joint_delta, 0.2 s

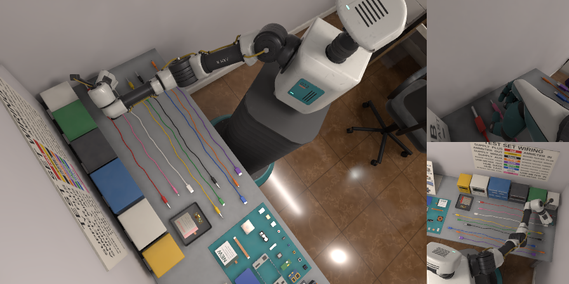R joints 27 42 46 -2 -96 150, 300 -725 23, 9 -41 -91, -98 -19 0, 12, tips 17 28 106, 17 67 108, 6 43 74, -10 40 66, -21 39 60. Torso joints 334. Base. Camera 661 -189 1118, -35 1 -94, -48 86 18

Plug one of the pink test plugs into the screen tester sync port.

R528487438476542500501t500500500i500500500m500500500r500500500l500500500 B500500500
